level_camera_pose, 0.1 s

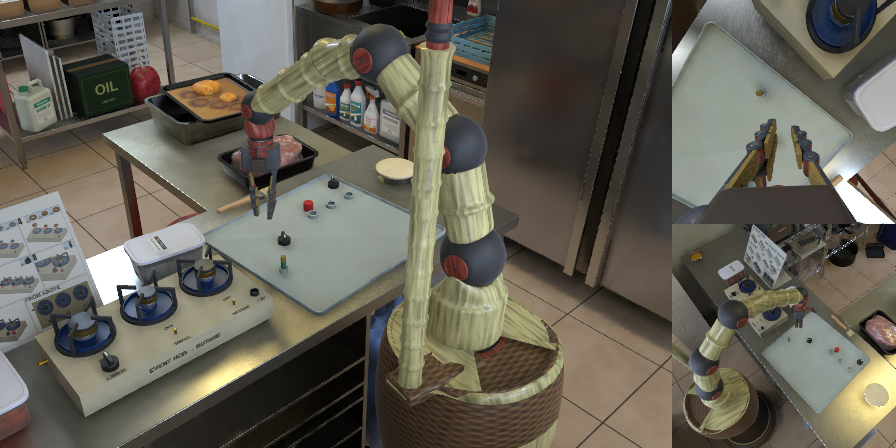R -180 920 1505, -1 100 -1, -100 -1 6, 23. Camera 1960, 0 54 84, 100 -1 0
R455730626499600499400499506023

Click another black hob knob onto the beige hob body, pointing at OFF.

R462739639500600501401500484023
